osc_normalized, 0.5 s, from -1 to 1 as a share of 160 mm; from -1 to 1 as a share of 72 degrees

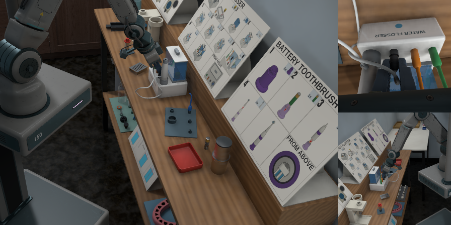R 317 453 891, 33 34 -88, -72 70 0, 13. Base. Camera 942 -789 1811, -32 71 -63, 88 47 8

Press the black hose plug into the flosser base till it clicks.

[-0.001, 0.000, -0.067, 0.000, 0.000, 0.000, 1.00, 0.000, 0.000, 0.000]
